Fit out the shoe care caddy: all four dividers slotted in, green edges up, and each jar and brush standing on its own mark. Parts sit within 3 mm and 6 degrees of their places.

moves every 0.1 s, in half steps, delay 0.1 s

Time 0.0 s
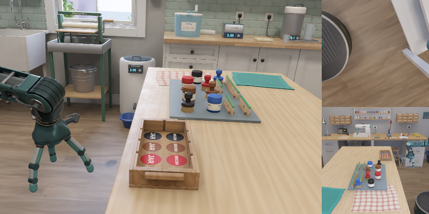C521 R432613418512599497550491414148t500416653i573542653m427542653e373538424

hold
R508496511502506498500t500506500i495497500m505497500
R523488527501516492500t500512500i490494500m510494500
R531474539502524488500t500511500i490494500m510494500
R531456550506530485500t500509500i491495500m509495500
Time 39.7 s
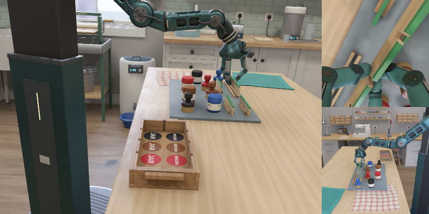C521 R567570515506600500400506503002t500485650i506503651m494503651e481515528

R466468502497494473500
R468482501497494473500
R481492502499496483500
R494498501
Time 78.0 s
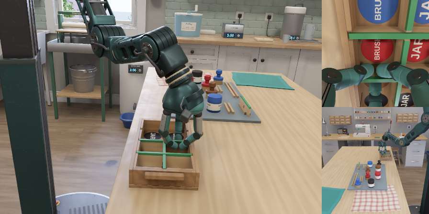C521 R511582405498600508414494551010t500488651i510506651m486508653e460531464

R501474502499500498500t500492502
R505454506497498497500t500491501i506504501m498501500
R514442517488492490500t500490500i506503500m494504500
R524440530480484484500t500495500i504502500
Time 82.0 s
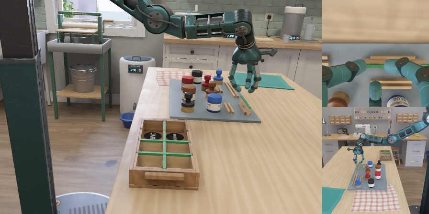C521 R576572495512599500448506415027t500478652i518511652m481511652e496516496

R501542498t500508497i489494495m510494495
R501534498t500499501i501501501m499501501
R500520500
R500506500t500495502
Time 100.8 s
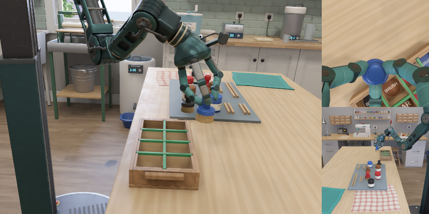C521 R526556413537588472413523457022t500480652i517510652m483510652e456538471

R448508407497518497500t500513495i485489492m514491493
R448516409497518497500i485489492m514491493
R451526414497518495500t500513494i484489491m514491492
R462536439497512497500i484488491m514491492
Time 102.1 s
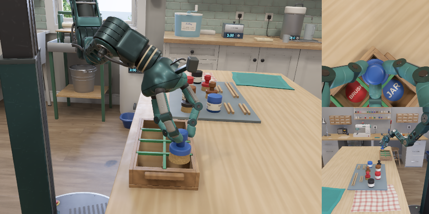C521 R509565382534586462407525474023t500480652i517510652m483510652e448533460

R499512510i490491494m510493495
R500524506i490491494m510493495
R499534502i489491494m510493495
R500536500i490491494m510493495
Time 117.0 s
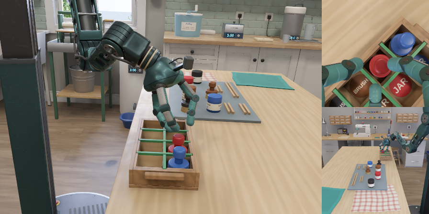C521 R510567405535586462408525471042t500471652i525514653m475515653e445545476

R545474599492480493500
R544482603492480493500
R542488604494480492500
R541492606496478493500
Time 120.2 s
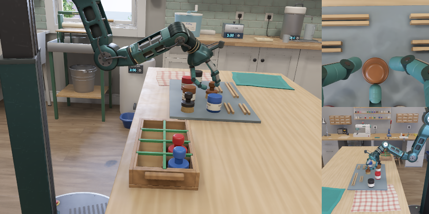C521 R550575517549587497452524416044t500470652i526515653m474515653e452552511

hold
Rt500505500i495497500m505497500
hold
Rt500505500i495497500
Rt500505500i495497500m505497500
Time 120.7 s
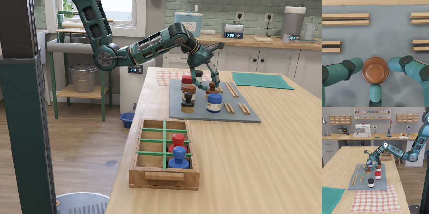C521 R550575517549587497452524416037t500473652i523514653m477513653e452552511

Rt500505500i495497500m505497500
Rt500505500i495497500m505497500
Rt500503500i497498500m505497500
Rt500500499i499500499m503498499
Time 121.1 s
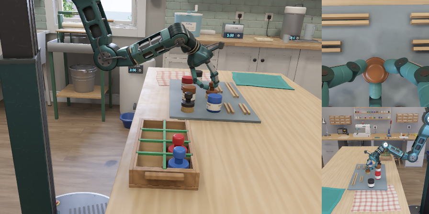C521 R550575517549587497452524416027t500478653i519511653m482510653e452552511

Rt500506497i492495496m507496496
Rt500511495i486492493m512493493
hold
Rm510494495
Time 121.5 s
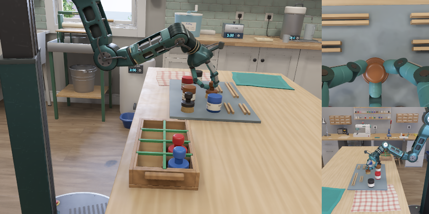C521 R550575517549587497452524416023t500479652i518510653m485509652e452552511

R500488500
R500466500
R500450500
R500448500
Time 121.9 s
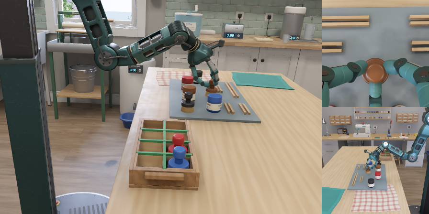C521 R550572517549587497452524416023t500479652i518510653m485509652e453552511

R500460500
hold
R500496500499500502500
hold
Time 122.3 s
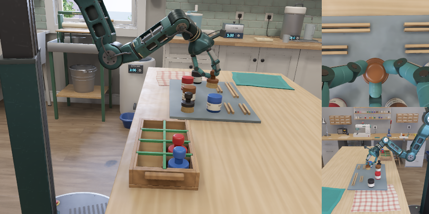C521 R550564517549587497452524416023t500479652i518510653m485509652e456550510

hold
R496484484500504500500
R492470464500508500500
R484468435499514502500i488491493
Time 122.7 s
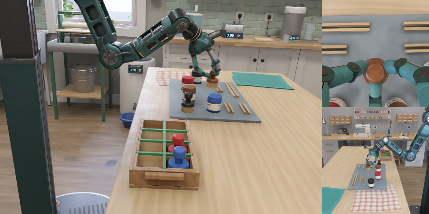C521 R550564516548588497451524416023t500479652i518510653m485509652e457550510

R478474412501520502500i488491493
R474480400499522502500i488491493
R472486400499522502500i488491494
R469492401499522502500i488491494
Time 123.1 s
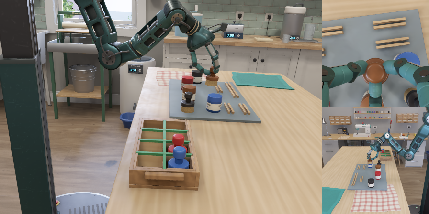C521 R545557498546588491440523423023t500479652i518510652m485509652e457550505

R469496401499522502500i488491494
R467498400498522499500i488491494
R465500400498522499500i488491494
R461500401498524499500i488491494
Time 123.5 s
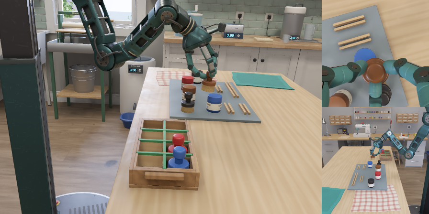C521 R538556476544588484429523434023t500479652i518510653m485509652e455550499

R461500401498524499500i488491494
R460500402498522499500i487490493m510494495
R458500404496522499500i488491493
R457500406496522499500i488490494
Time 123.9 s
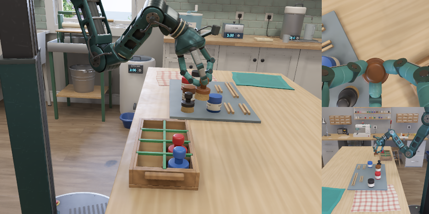C521 R531556457541588477420523445023t500479652i518510653m485509652e451549493

R455500405497522497500i488490494m509494495
R453502405497522497500i489490494m509494495
R453508407497522497500i488490493m509494495
R452516410497522497500i488490493m509494495
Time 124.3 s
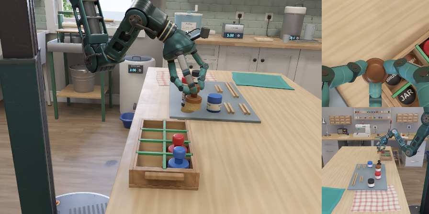C521 R520556434538587468412524460023t500479652i518510653m485509652e448549487

R453526419497520497500i489490493m509494495
R466534440499514498500i488490493m510493495
R479534465499508498500i489490494m509494496
R490522484498504499500i489490494m509494496
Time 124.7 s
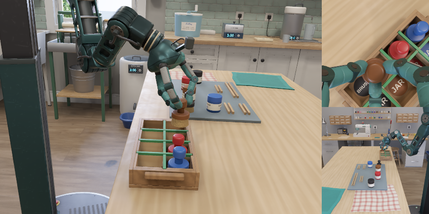C521 R511561417535585462407526472023t500479652i518510652m485509652e444548483

Ri489490494
Ri489490494m509494495
Ri489490494m509494495
Ri489490494m509494495
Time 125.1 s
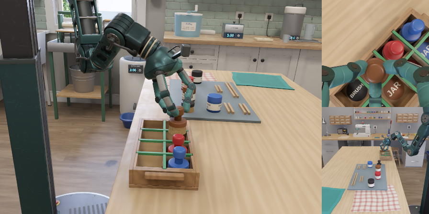C521 R509564415535585461407526474023t500479652i518510652m485509652e443549484

Ri489490494m509494496
R499504502i489490494m509494496
R499510504i489490494m509494496
R501518504i489490494
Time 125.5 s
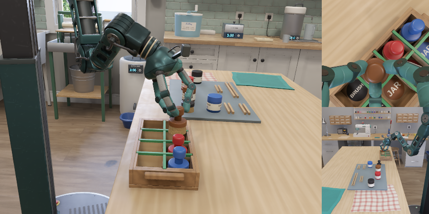C521 R509564415535585461407526474023t500479652i518510652m485509652e443549484

R501526502i489490494
R500532500i489490494
R500536500i489489494
R500534500i489489494
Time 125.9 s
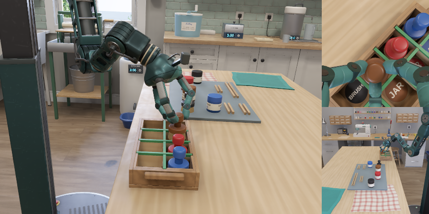C521 R510570415535585461407526474023t500479652i518510652m485509652e442550486

R500530500i489489494
R500520500i489489494m509494496
R498510501i489489494m509494496
Ri489489494m509494496
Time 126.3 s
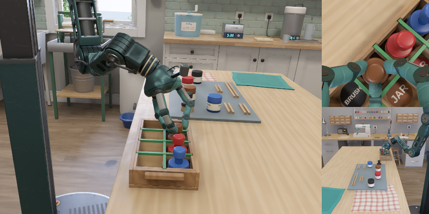C521 R510576415535585461407526474023t500479652i518510653m485509652e441551488

Ri489489494m508494496
R500502500t500512495i487488492m510493494
Rt500506498i493494497m505496498
Rt500499500i500500501m500500501
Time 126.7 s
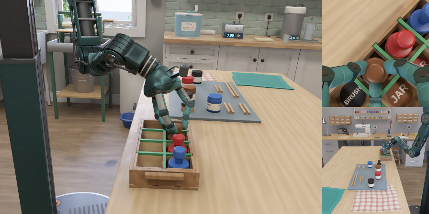C521 R509576415535585461407526474023t500479652i518510653m485509652e441551488

Ri501500500m499501500
Rt500498500i501501500m498501500
Ri502501499m498501499
Rt500498500m497502500
Rt500496500i504502500m494503500
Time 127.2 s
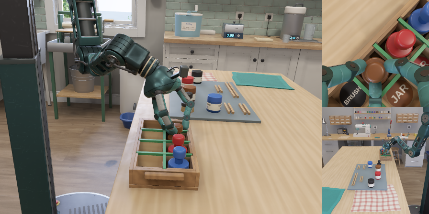C521 R509576415535585461407526474027t500477653i520512653m483510652e441551488

Rt500497500i503502500m493504501
Ri502501500m493504501
Rm493504501
R497490503m493504501
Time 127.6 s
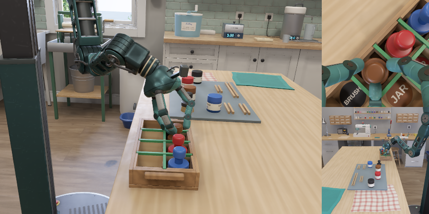C521 R509576415535585461407526474034t500473653i523513653m480512652e441551488

R493472508
R496450522499498498500t500496500i503502500m493504501
R504436541497494497500m498501500
R515436563493490496500m500500499
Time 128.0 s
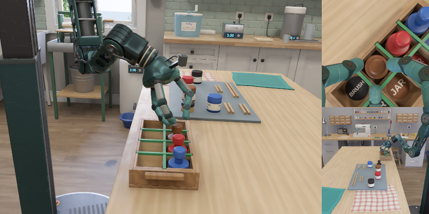C521 R509568418536584460408527473042t500472653i524514653m472516653e441551488

R521448584492486491500m502499500
R523464599493482489500
R523474605495478490500
R521482604498478493500
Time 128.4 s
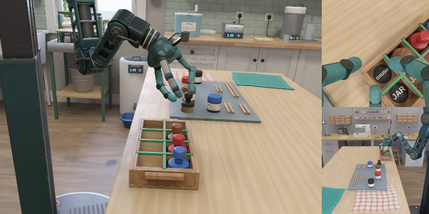C521 R513558437545580460413530461044t500470653i526515653m474515653e439553496

R518490606501478496500
R516500605504478501500
R516506607507478504500
R515512605507480511500
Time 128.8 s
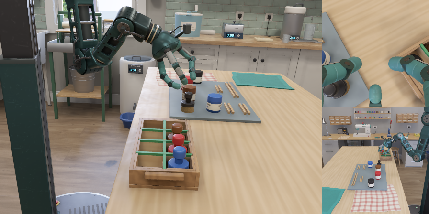C521 R517557460552579469421531448044t500470653i526515653m474515653e435555505

R513520602507480517500
R510526584507484517500
R506532558504488514500
R503526532502494509500
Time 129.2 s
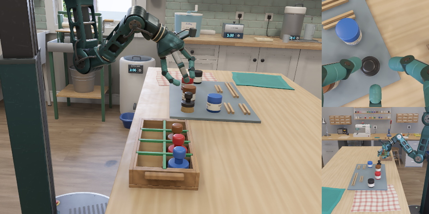C521 R520562480546586479425526439044t500470653i526515653m474515653e434555509

R500512513
hold
hold
hold
R506514493502498501500
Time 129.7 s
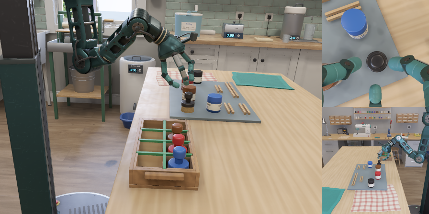C521 R520564483544587480425524438044t500470653i526515653m474515653e433556510

R512528489
R512536489500498500500
R511538493
R510536495
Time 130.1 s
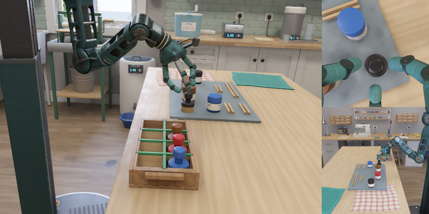C521 R521568482544588481426524438044t500470653i526515653m474515653e433556510

R509530497
R507516498
hold
R500500500
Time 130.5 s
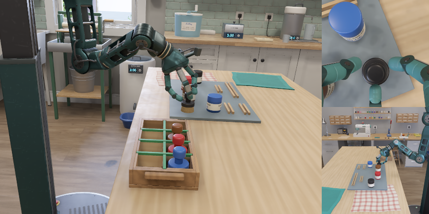C521 R523575481544588481426524437044t500470653i526515653m474515653e432556510

Rt500503500i497498500m503498500
Rt500505500i495497500m505497500
Rt500505500
Rt500505500i495497500m505497500
Rt500505500i495497500m505497500
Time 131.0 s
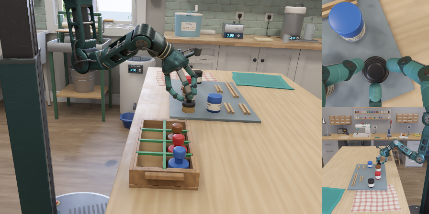C521 R523575481545588481426524437035t500474653i522513653m478513653e432556510

Rt500505500i495497500m505497500
Rt500505500i495497500m505497500
Rt500500499i499500499m505497499
R500500500m505497500
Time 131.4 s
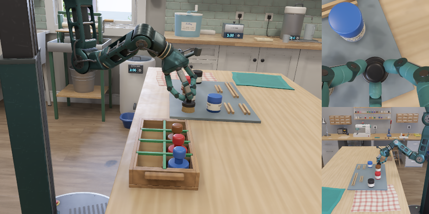C521 R523575481545587481426524437026t500478653i519511654m483510653e432556510

Rt500506498i493496497m505497498
Rt500511496i487492494m509495494
Rt500513496i485491493m511494493
R500496500
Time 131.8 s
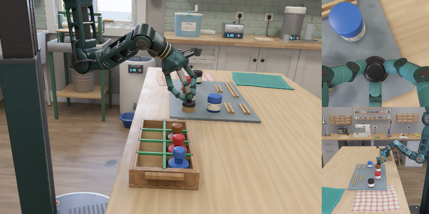C521 R523575481544588481426524437024t500478653i518511653m485509653e432556510

R500476500t500511496m510494495
R500456500
R500448500i486491493
R500454500
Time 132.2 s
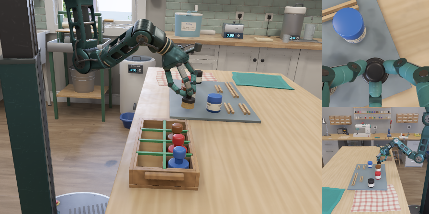C521 R523570480545587481426524437022t500479653i518510653m486508652e434555509

R500470500i487491493
Ri487491493
Ri487491493
Ri487491493
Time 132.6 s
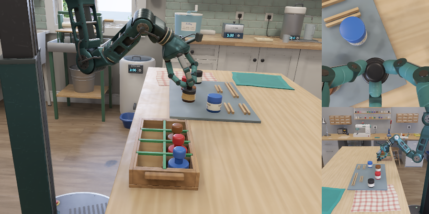C521 R523564480545588481426524437022t500479653i518510653m486508652e437555507

R501500496i487490493
R498496480500504500500i487490493
R493492460501510498500i487490493m509494495
R486492435501518498500i487490493
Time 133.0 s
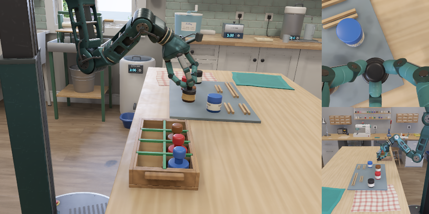C521 R523563478544587480425524439022t500479653i518510653m486508652e438555507

R482496415500522500500i487490493
R479496404499524498500i487490493
R477496403497524497500i487490493
R474500405497526497500t500512495i487490493
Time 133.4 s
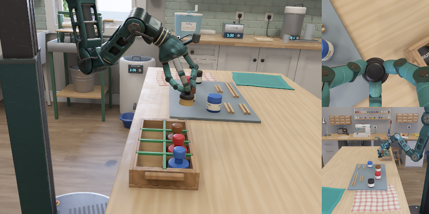C521 R519562459542587473416526451022t500479653i518510653m486508652e439554503

R474500405497526497500i487489493m510494495
R471502408497524497500i488489493m509494495
R472504412497522495500t500513494i486488492m511493494
R478508433499516496500t500512495i488489493m509494495
